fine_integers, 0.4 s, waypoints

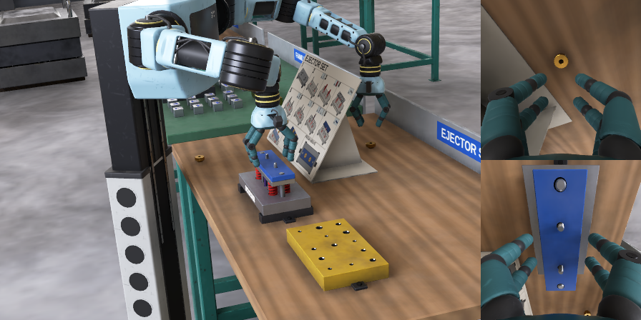R 278 -57 943, -1 0 -100, -86 -52 1, 70, tips 19 -43 131, 19 43 131, -19 43 131, -19 -43 131. L 473 352 910, -1 -9 -100, 100 1 -1, 36, tips 19 26 131, 19 -26 131, -19 -26 131, -19 26 131. Base. Camera 702 -1615 1521, -29 90 -34, 96 28 -8
27793,-5712,94309,27315,-15444,-78,7023,1877,-4339,13052,1857,4304,13098,-1857,4282,13102,-1857,-4289,13093,47333,35226,91019,21668,22001,-1105,3570,1879,2594,13093,1857,-2596,13109,-1857,-2591,13115,-1857,2603,13108,0,0,0

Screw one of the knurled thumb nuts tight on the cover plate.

29271,-14676,100109,27295,-15547,-12,7074,1876,-4367,13051,1857,4316,13095,-1857,4294,13099,-1857,-4350,13088,47598,35265,86763,19710,23581,-844,3611,1880,2614,13071,1857,-2698,13099,-1857,-2607,13153,-1857,2615,13089,11,28,0
